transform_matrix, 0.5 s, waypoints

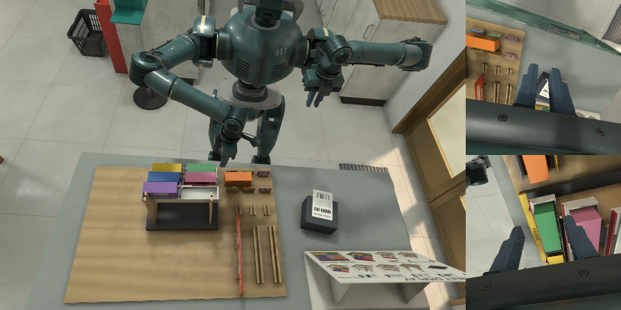R 423 -112 205, 1 -13 -99, 100 8 0, 52. L 300 169 386, -1 -1 -100, -8 100 -1, 16. Base. Camera 984 -133 1086, -54 5 -84, -3 100 9
right matrix: -0.079 0.997 0.011 0.423 0.988 0.080 -0.133 -0.112 -0.133 0.000 -0.991 0.205; gripper: 0.052
left matrix: -0.997 -0.083 -0.005 0.300 -0.083 0.996 -0.008 0.169 0.006 -0.007 -1.000 0.386; gripper: 0.016
base: 0.000 0.000 0.000

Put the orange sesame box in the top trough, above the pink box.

right matrix: -0.091 0.996 0.023 0.418 0.962 0.093 -0.255 -0.039 -0.257 -0.001 -0.967 0.090
left matrix: -0.997 -0.083 -0.005 0.300 -0.083 0.996 -0.008 0.168 0.006 -0.008 -1.000 0.385
